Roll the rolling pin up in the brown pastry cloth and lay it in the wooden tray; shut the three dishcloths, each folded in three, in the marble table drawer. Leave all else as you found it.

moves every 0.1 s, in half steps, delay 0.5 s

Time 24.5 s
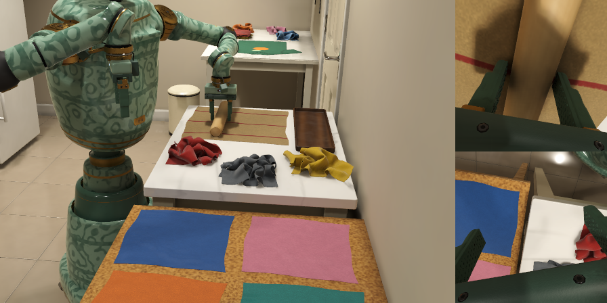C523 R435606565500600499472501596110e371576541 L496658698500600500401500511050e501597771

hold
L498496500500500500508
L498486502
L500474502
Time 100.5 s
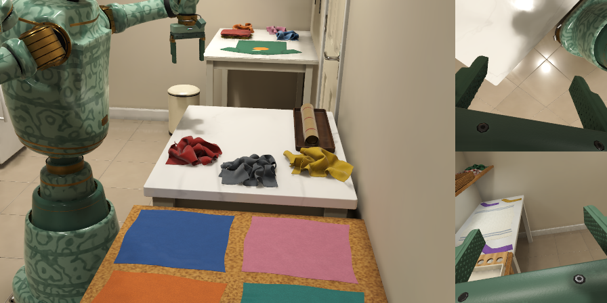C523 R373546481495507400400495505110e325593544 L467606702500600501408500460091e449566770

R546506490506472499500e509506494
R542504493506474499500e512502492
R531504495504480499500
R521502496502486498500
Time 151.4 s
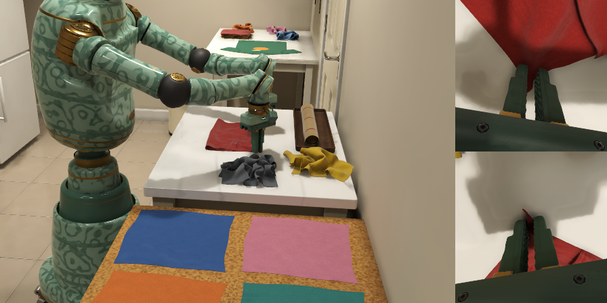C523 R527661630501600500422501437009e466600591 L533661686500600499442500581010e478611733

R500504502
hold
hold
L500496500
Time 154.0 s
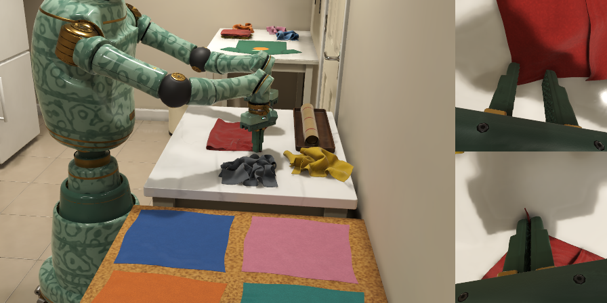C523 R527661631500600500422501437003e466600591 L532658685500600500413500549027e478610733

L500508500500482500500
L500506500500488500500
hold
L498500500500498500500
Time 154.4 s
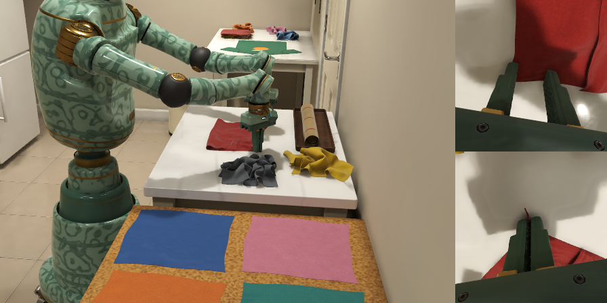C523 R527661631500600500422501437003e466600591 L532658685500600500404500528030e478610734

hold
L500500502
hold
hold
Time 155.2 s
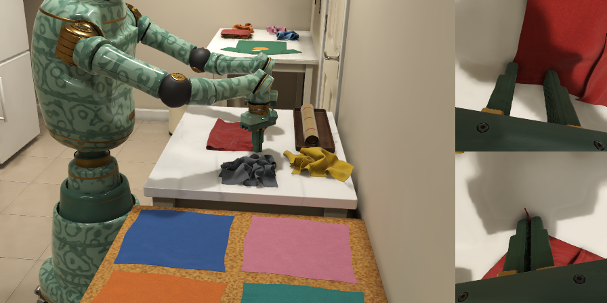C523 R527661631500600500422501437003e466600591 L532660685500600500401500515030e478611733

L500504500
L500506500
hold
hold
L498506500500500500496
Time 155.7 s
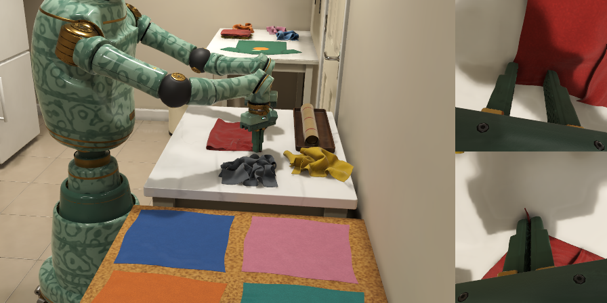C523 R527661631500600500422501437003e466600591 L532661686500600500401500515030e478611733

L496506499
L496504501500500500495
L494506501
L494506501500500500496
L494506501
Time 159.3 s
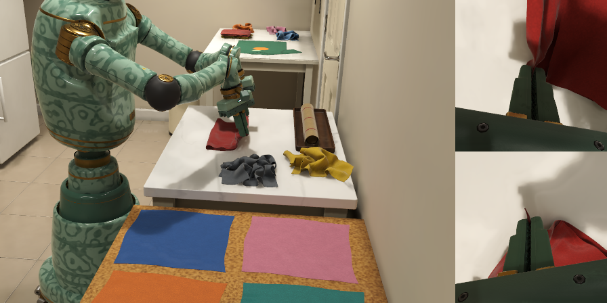C523 R516648633531595497426522437003e460597576 L518650688530595497406531515003e472618752

R473506505498500479500 L477504506498500479500
R473510503498500479500 L475508504498500479500
R475512504498500479500 L475512506500500480500
R477516506498500479500 L477514504500500480500
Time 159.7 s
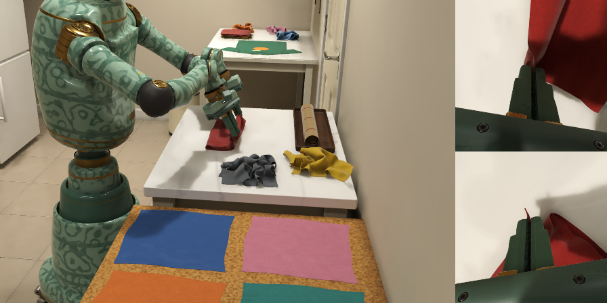C523 R509649634547588495430533436003e456600571 L512650689546588495413547514003e467622758

R477518506497500481500 L479516504500500480500
R479518504499500484500 L481514505499500484500
R483516505500500486500 L483512503498500486500
R487514504500500490500 L487508502498500489500
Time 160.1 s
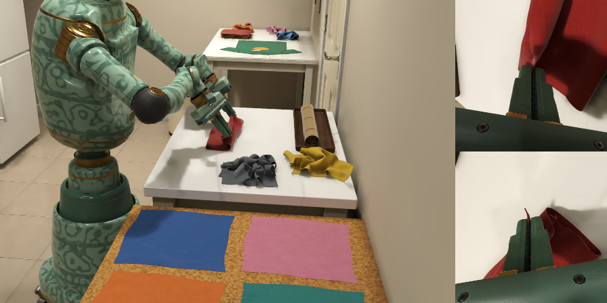C523 R504650635560579493437543436003e452604570 L507652691560580493421560513003e462626763

R489510502499500494500 L491506503499500494500
R494504501499500496500 L494504501501500496500
hold
R500500500
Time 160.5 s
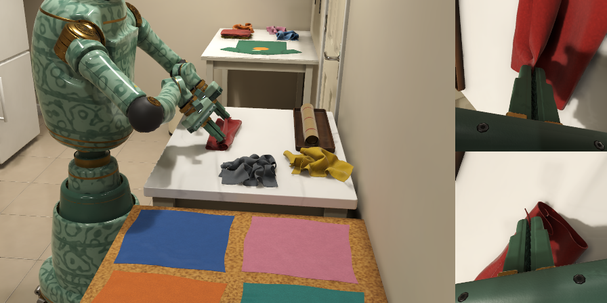C523 R499654637571570492443550435003e449610570 L502655692570571493430571512003e456629766

hold
hold
L500498500
R500500500
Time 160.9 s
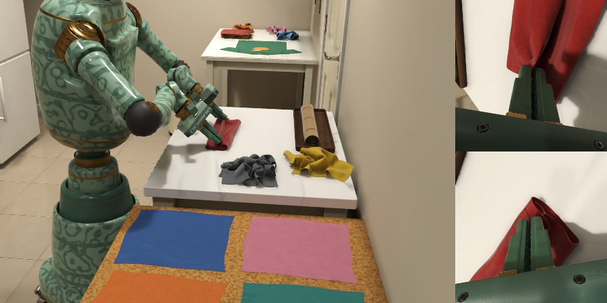C523 R497656637574567492445553435003e447613570 L501656692574567493434574512003e454630767

hold
R500500500
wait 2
R502496498
R504490499500500502500
R508486499501500504500
R512486500
R514486500499500504500
R514488500499500504500
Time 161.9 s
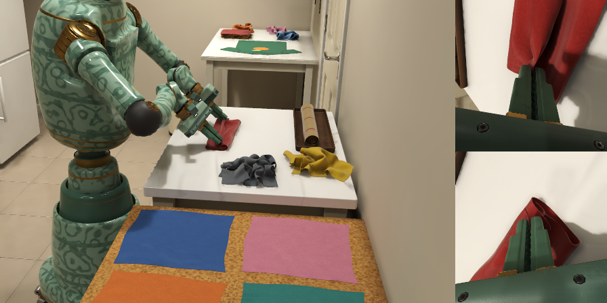C523 R498656637574567492445552435003e447613570 L501656692574567493434574512003e454630767

R516490499501500504500
R521492498501500506500
R522492500501500506500
R520494501501498506500
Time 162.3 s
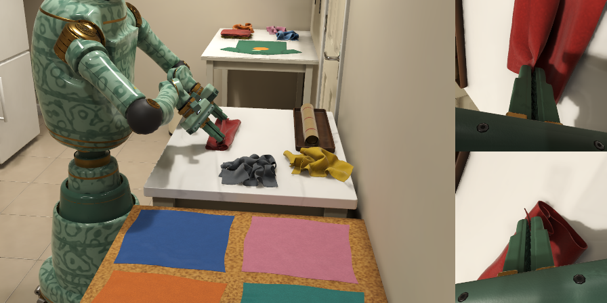C523 R499653637573568492444552435003e448612570 L501656692574567493434574512003e454630767

R514496500
R509500497500500498500
R502506498499500492500
R496510499498500487500
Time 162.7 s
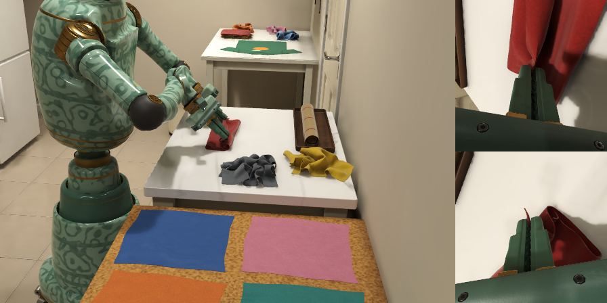C523 R504651637570571492442550435003e450609570 L501656692574567493434574512003e454630767

R494508499498500489500
R494506499499500492500
hold
R498502502
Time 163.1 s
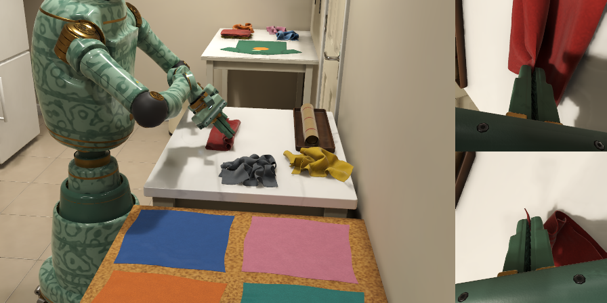C523 R507651637568573493442549435003e451607571 L501656692574567493434574512003e454630767

hold
hold
R502494498 L500498500
R504488499 L500496500
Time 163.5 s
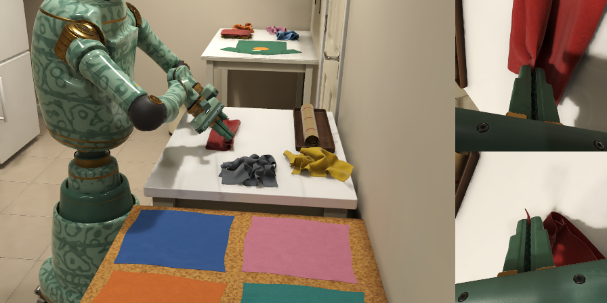C523 R506653636574567493446552434003e450610570 L501656692574567493434574512003e454630767

R508484499500502500500 L502494500
R510482500 L504492499500502500500
R510480500 L504490499
R510478502e510484502 L504488499
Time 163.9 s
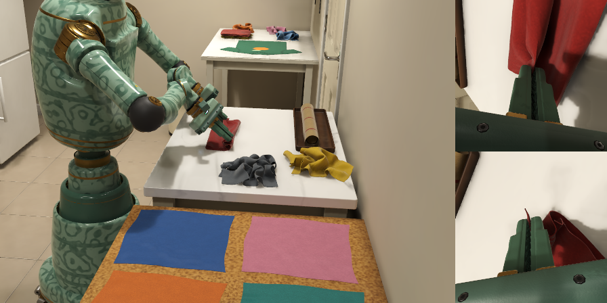C523 R506653637574567493446553434003e449610571 L501656692574567493434574512003e454630767

R510478502499500494500e510488502 L507488497
R508482499498500489500 L509490497499500504500
R506486499499500492500 L507492497
R506488501499500494500 L506492499502500502500
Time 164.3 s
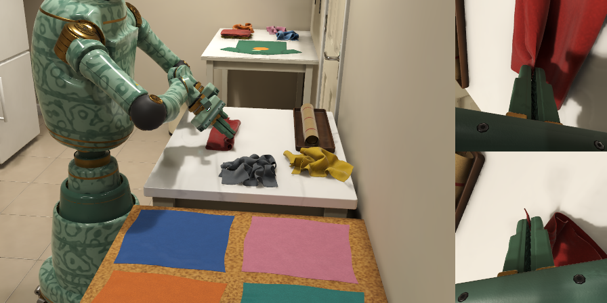C523 R508650636574567492445553435003e450609571 L501655692574567492434574512003e455630767

R502492500499500496500 L504494501502500502500
hold
hold
L498500500
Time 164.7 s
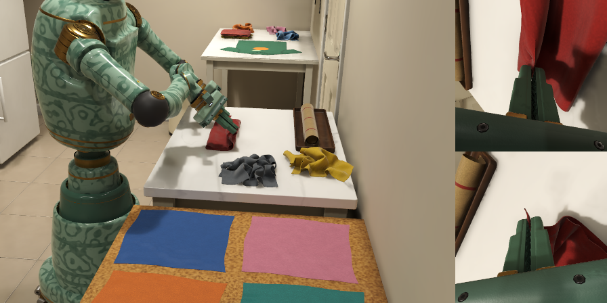C523 R510646637576564492447554434003e452607571 L503653691573568492433573512003e456629767

hold
hold
hold
R496502501501500496500 L498500502
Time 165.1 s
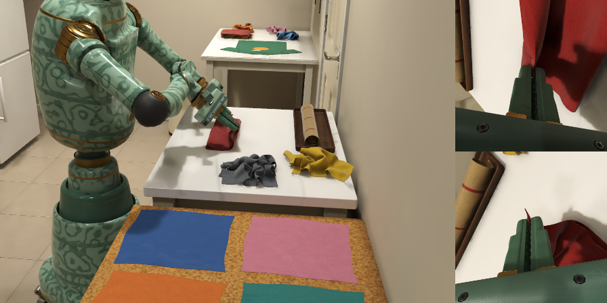C523 R511644636578562491449555434003e452607571 L504652691571569492432572513003e457629766

R492504501501500494500 L496502501500500498500
R487504502499500492500 L494504501499500496500
R486506502499500492500 L494504501
R484508501500500490500 L494504501501498496500
R484510499500500490500 L494504501501498496500
R486510500499500492500 L494504501499500496500
R486510502499500494500 L494504501
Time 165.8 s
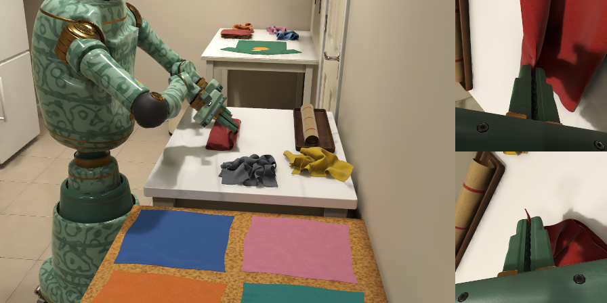C523 R510645637580560491450557434003e451608571 L504652691572569492432572513003e457629766

R484512501499500494500 L494504501500500498500
R486510500499500494500 L494504501500500498500
R488510500499500494500 L494502501499500496500
R490510500 L496502501
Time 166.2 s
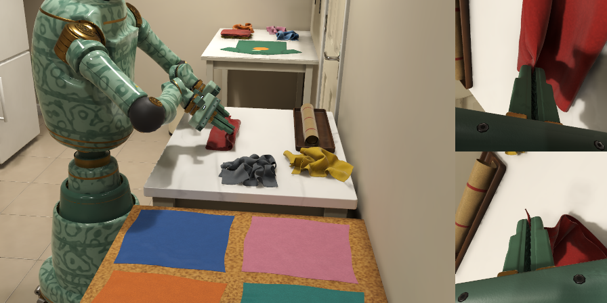C523 R507647637584554491454560434003e449611571 L502653691574567493434574512003e455630766

R492508501501500496500 L498502502500500498500
R494506499 L498502502
R496504499
hold
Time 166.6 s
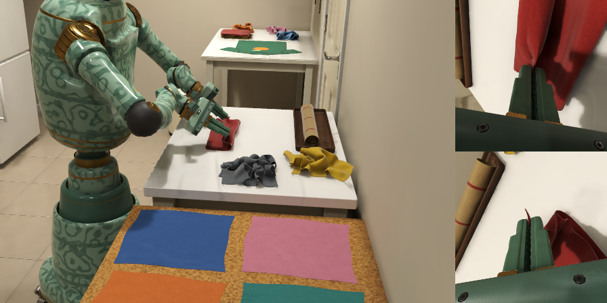C523 R504649637586550491458562434003e447614571 L501654691575566492435575512003e454631767

hold
hold
R496496501498500500512 L494496501500500502512
R490492500497500504522 L489492502501500504522
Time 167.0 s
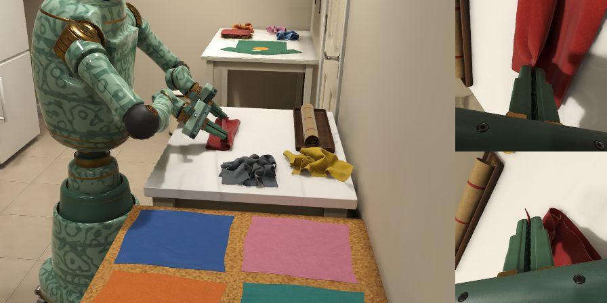C523 R502651637588547491459563434003e446616571 L501655692576564492437577512003e454631768

R480490499502500511500 L481490503502500511500
R474490497505502515500 L475490504501500516500
R474486497511508520500 L475488506500500520500
R478484500516512523504e498498500 L479484506502500523504
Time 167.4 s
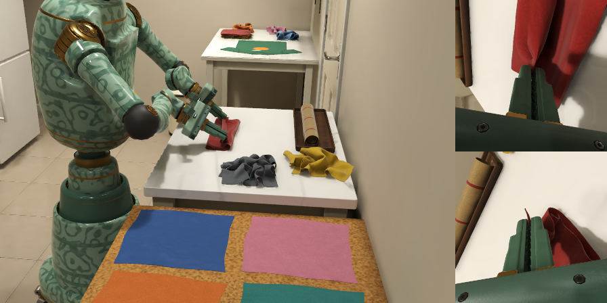C523 R502651637588547491459563434003e446616571 L500655692576564492437576512003e454631768

R480484499519512522500e500496498 L481484507504500525500
R482482499519512522500e502498498 L483482505502500525500
R486484498516514523500e506498503 L489482504502500521500
R490484496514516523504 L493482503503498519504
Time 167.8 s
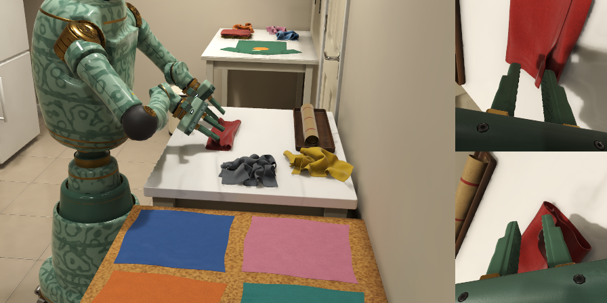C523 R497649637583555491453560436025e445616570 L496653693569572493429570512025e452632767

R492488497512516522500 L495484505501498516500e526482492
R492488497512518522500 L497484506499498516500e533470506
R493488495512518524500 L499484508501498516500e537462511
R491488492510516524503 L499484508501498516503e537456511
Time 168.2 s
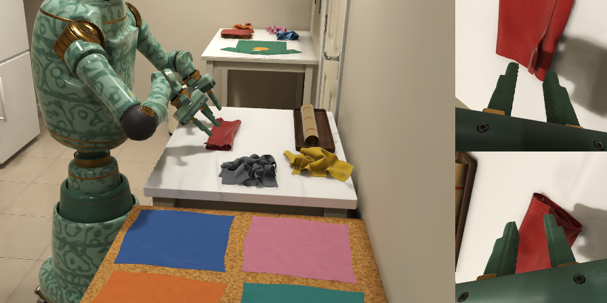C523 R493646636571570492437559450029e444616569 L492649694555583494418556514029e452634763

R491488492510516524500 L499484508501496516500e536454514
R491490492512518522500 L501484508499496516500e532454514
R493490493512518524500 L505482509499498516500e528456513
R493490493510518524503 L505482509501498516504e524458512
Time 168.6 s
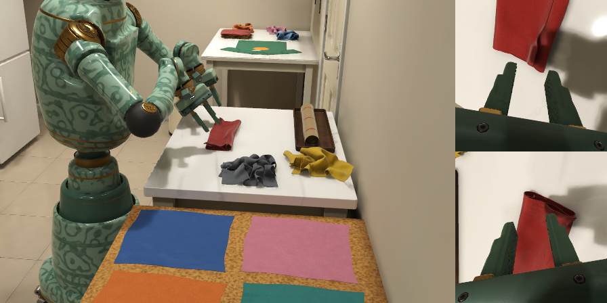C523 R491643635557582492421551465033e447614571 L491645695544589495411545513033e457631762

R493490493510516522500 L505484507502498514500e523462510
R493494493509514518500 L505488507500498512500e517470509
R495496495507510516500 L505490505498498510500e513474508
R496494497506506511500 L506492503499500506500e509478506
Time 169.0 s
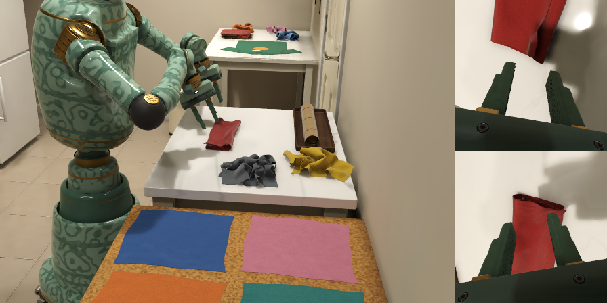C523 R490641634540591493410538480036e450609570 L492642697533594497406533511036e465621764

R496496497503504505500 L502494502e504488503
hold
hold
hold
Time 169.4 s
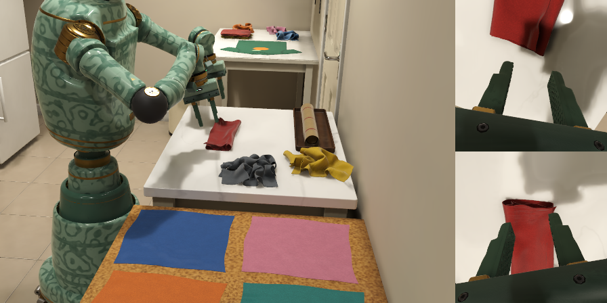C523 R489639632525597496403524493039e452604569 L493639699523597498403523510040e470613767

L500500500 B499500500
B493500500
B482500500
L496496501500500500500 B470501500
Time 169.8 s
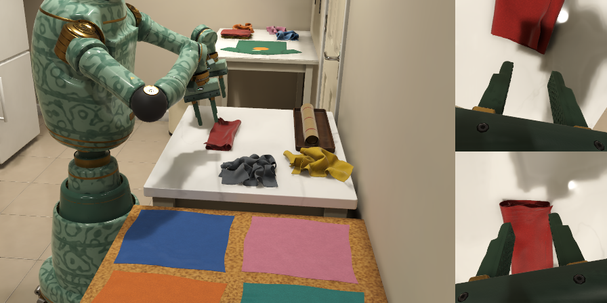C523 R488638632521598498402521496039e452603568 L493638699521598497403521510040e471610768

L494496501 B458501500
B449501499
B443501499
B439501500
B437501500
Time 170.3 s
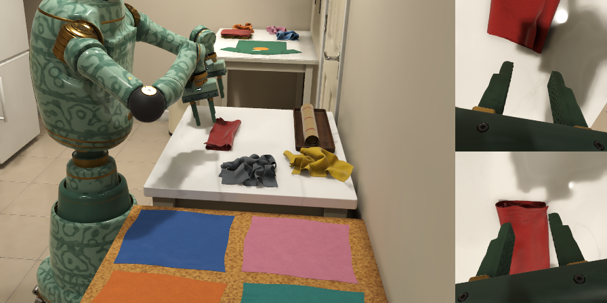C523 R485639632521598498402521496039e448603568 L491639699521598497403521510040e467610768

B441501500
R502500500 B445501500
B453501500
B462501499
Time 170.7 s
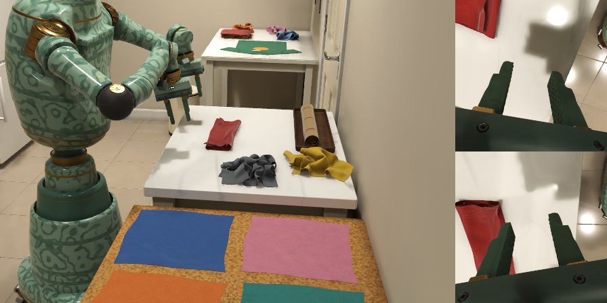C523 R463638635521598498402521496039e427603571 L469638702521598497403521511040e446610770

B473501499
B486500500
hold
hold
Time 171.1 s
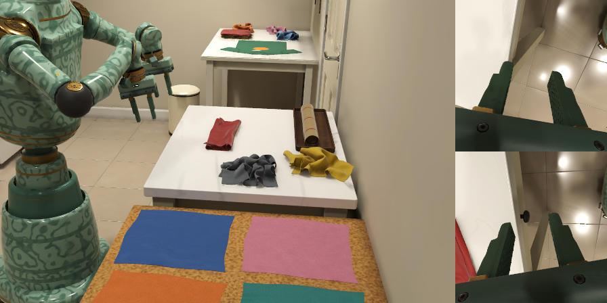C523 R436638638522598498402521496039e400603574 L442638705521598497403521511040e420610774

hold
hold
hold
hold
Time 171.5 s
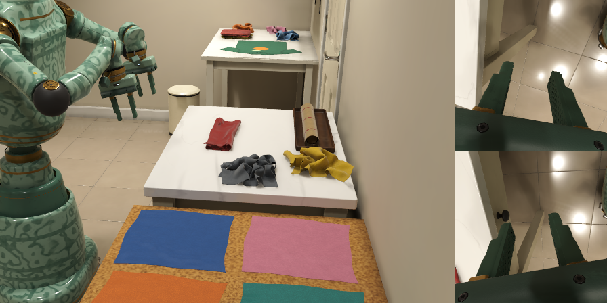C523 R424638640522598498402522496039e388603576 L429638707521598497403522511040e407610775

hold
R500508502504506499503
R500516502509514495504
R502524502513520494500
